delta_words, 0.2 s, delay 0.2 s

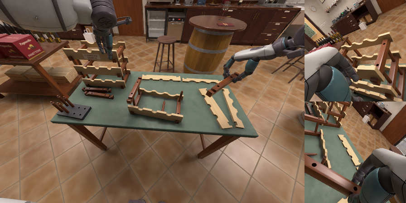R 400 319 426, 0 100 0, -57 0 82, 18, tips 21 39 153, 30 77 154, 6 77 154. L -253 268 580, -15 98 9, 60 16 -78, 39, tips 21 -28 153, 30 -88 155, 6 -88 155. Base. Head 5 50. Camera 592, 0 77 64, 100 0 0

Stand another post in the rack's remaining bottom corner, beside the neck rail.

R right 1 up 1 tipaway 0 close 15t503527491i500482494m501491496 L left 64 up 32 away 10 tipnear 2 cw 17 tipright 1 close 1t500500500i500499500m500500500 B500500500 E500500
